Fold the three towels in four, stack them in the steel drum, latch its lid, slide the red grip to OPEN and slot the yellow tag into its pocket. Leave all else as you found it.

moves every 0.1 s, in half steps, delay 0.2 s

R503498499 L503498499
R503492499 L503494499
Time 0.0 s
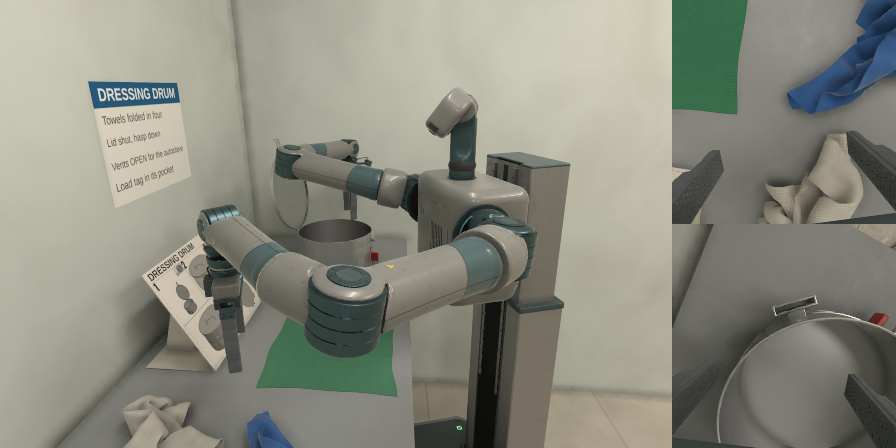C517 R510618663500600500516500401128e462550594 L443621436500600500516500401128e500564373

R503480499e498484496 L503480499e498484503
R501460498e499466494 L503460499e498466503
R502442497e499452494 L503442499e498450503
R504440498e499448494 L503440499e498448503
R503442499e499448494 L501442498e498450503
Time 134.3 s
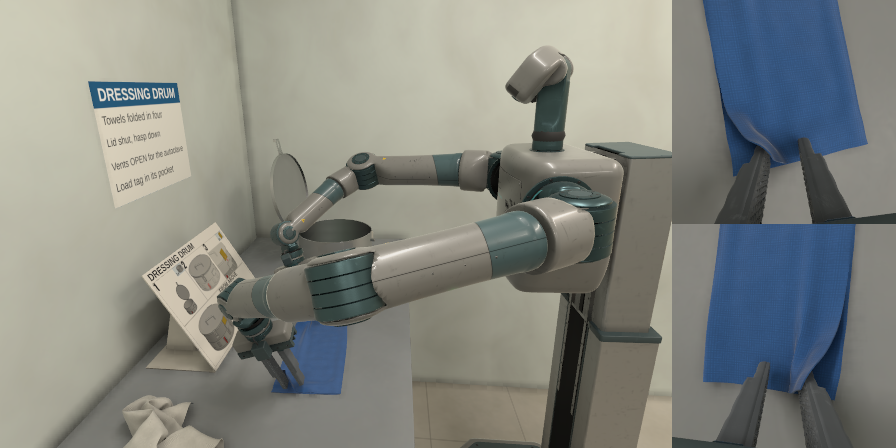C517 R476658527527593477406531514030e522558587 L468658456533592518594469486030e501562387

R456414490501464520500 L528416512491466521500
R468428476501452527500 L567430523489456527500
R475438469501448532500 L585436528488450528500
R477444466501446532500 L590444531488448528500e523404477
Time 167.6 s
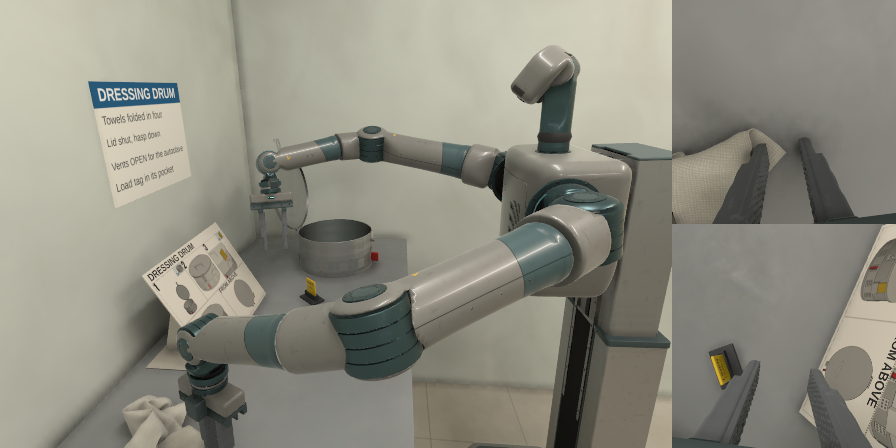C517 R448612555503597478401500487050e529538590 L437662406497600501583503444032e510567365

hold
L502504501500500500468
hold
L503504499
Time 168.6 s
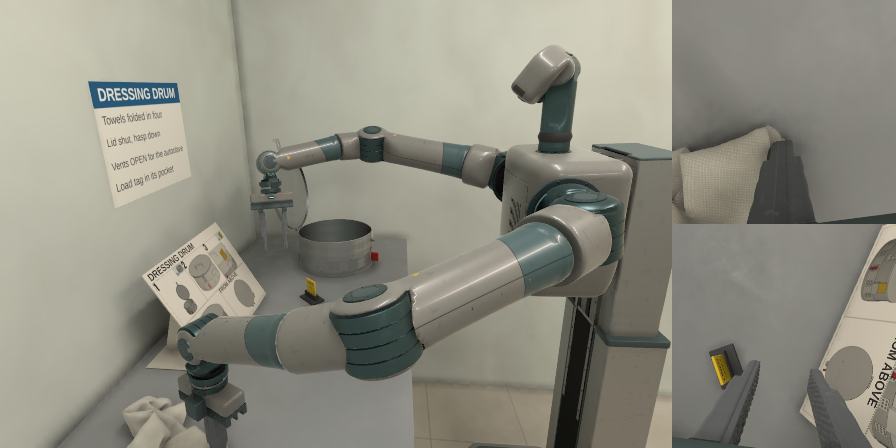C517 R448612556503597478401500487050e529538590 L436662407497600502582504444000e509568366

L482428519498500496540
L478414526496500495530
L484434523
hold
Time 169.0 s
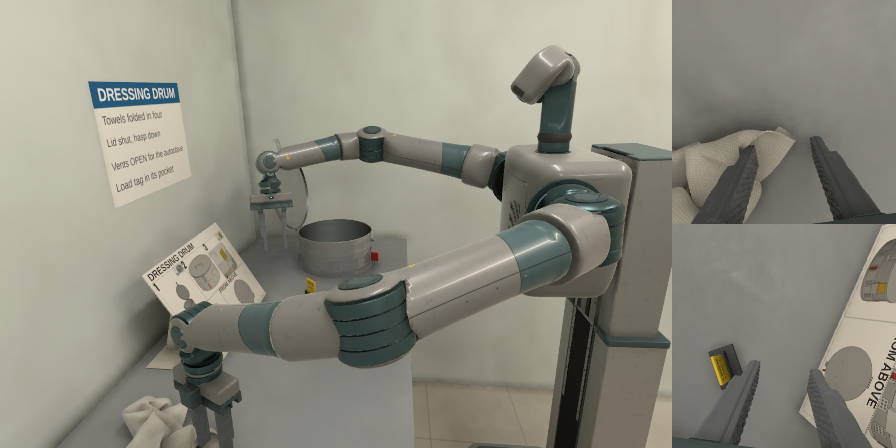C517 R448612555503597478401500487050e529538590 L434653409499600501583501444070e507563369

hold
hold
hold
hold
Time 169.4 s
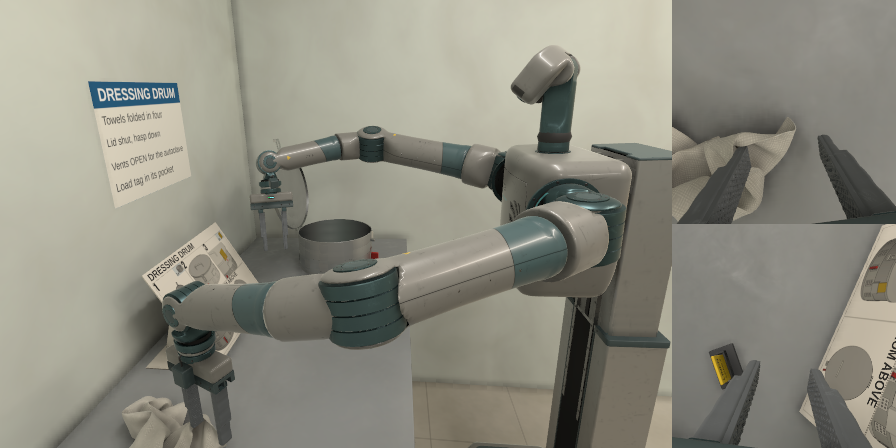C517 R448612556503597478401500487050e529538590 L433649411500600500583500444070e506561371

hold
R507496497496500499500 L506464499499484502500
R513494492490502501540 L507438500500468500480
R523488480474504499540 L502434511500452500500
R536482468458508501540 L496458528500442500500
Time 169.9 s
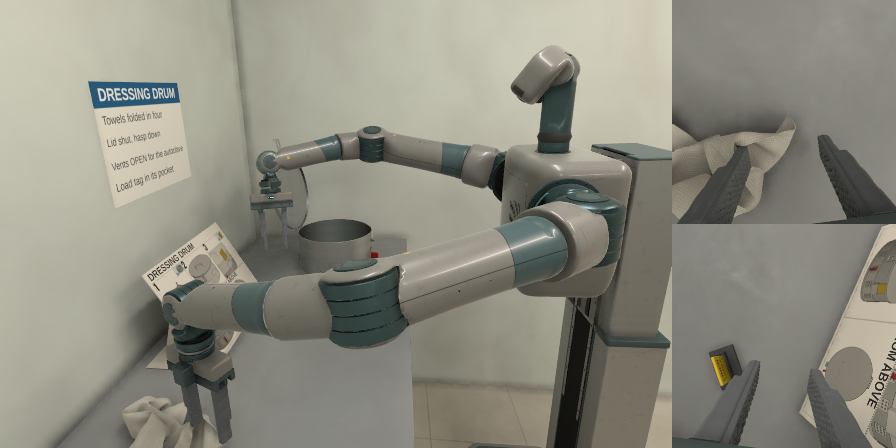C517 R448612555503597476401500487055e530538591 L433645410500600500586500450070e506558370

R546476461447510500514 L488484543500434500500
R551472457440512500500 L483498551500430500500
R550468454435512500500 L482502553500428500500
R551466452435512500500 L483504551500428500500
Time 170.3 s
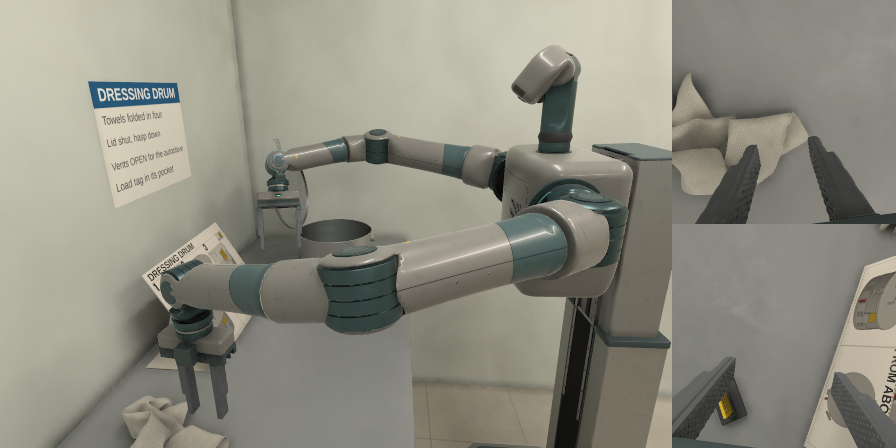C517 R454610550501589455400497491100e535541599 L432640415500600500598500478050e505556372

R553464453435512500500 L483504551499428502500
R553462453435510500500e558568558 L483504551499428502500
R552460455435510500500 L483504551501428503500
R551460457435510500500 L481504550502428501500e478506569
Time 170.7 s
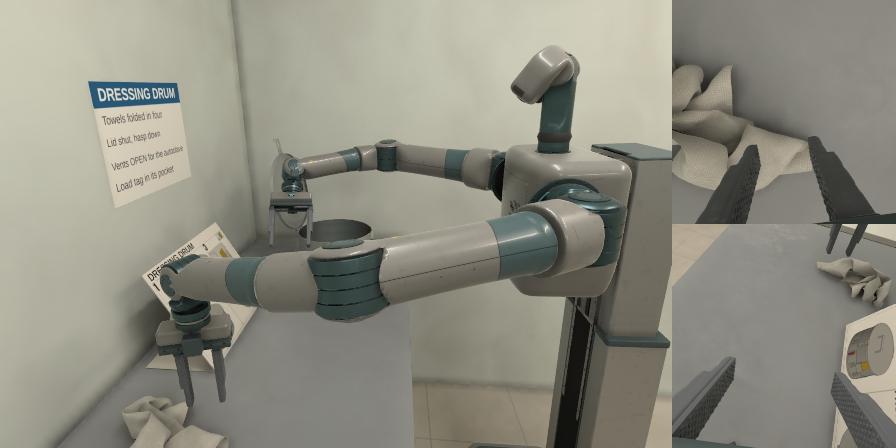C517 R463604541496564423400495501100e548554615 L428641425500600500597500525050e501557383

R551460460435512500500 L481506550502428501500
R550460461435512500500 L480504552500430500500
R551458464435512500500 L483504551499430502500
R547460466438510499500 L482504548499432502500
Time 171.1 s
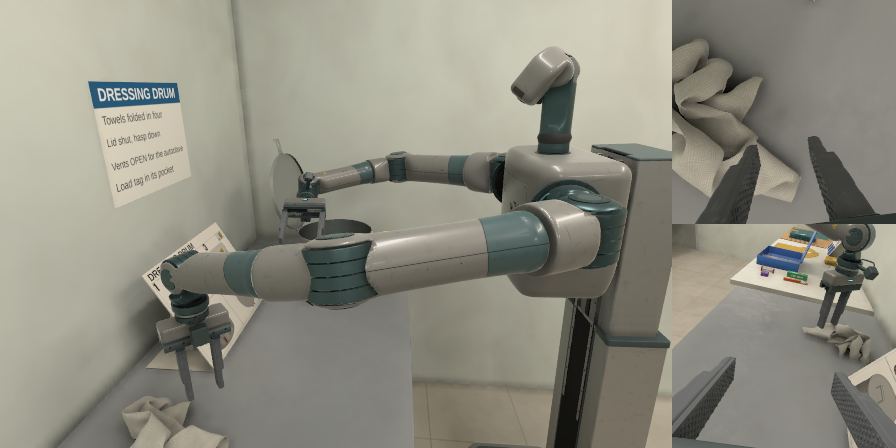C517 R471597534491532406400496509100e559567623 L424642433500600500578500563050e498558393

R534472477454508500500 L488502533499452502500
R519484486 L494500516502474501500
hold
hold
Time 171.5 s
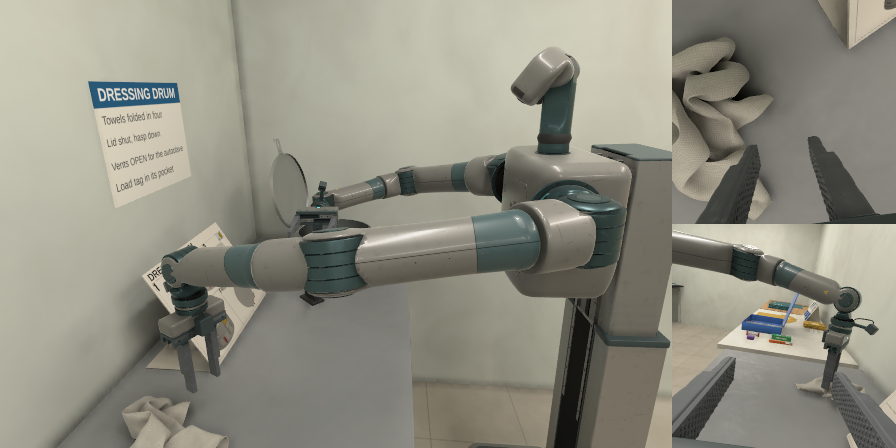C517 R477593530485505401401500515100e566578626 L421643440500600499555500583050e497559402

hold
hold
R503498499
B501500500
B507500500
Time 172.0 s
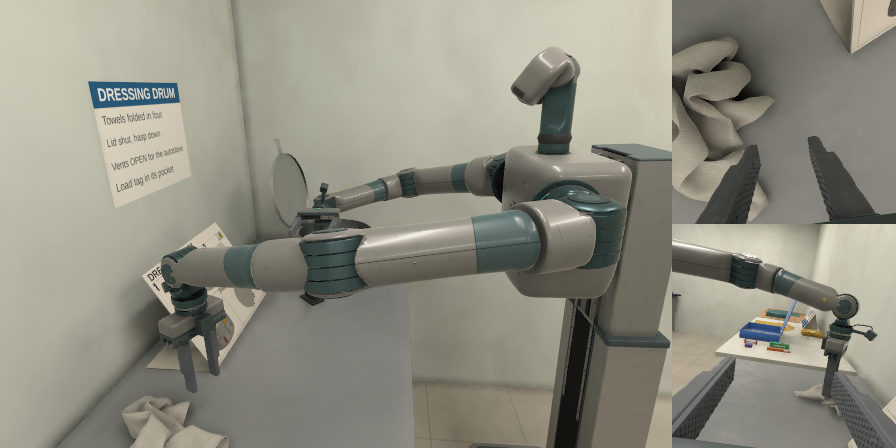C517 R477592530485503401401500515100e567579626 L421643440500600500555500584050e497559402

B517500500
B526500500
L497506501 B527500499
B520500499
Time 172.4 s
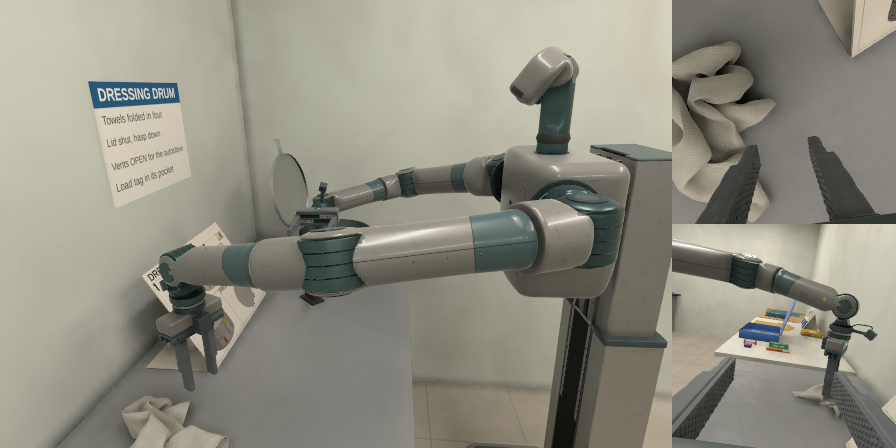C517 R474592531485503401401499515100e560579627 L418642441499600500555500584050e491559403

hold
hold
hold
hold
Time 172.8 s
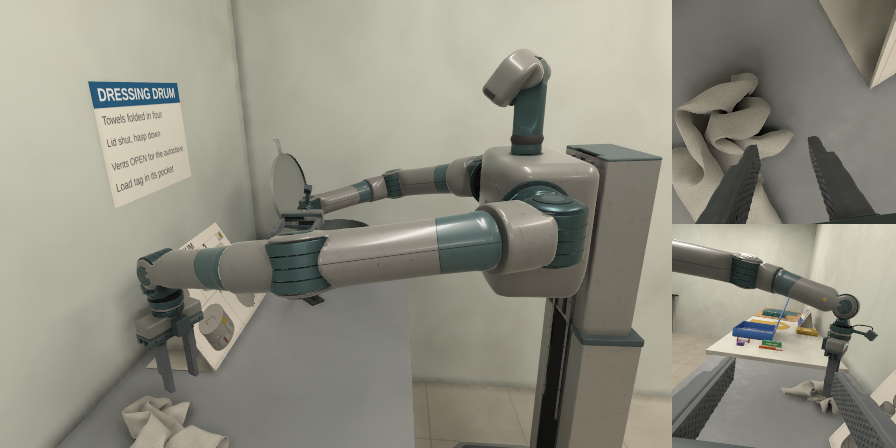C517 R465593532485503401401500515100e556579628 L409644443500600500555500584050e485559402

hold
hold
hold
hold
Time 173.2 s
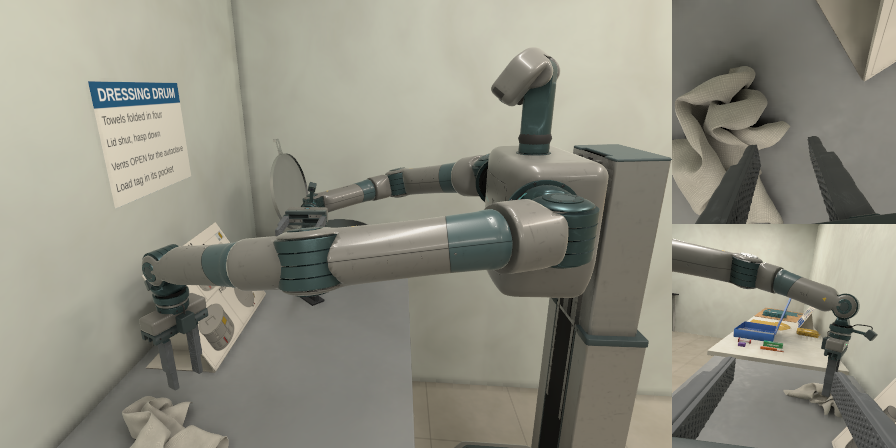C517 R466592532485504401401500515100e556579628 L411643442500600500555500584050e486559404

hold
hold
hold
hold
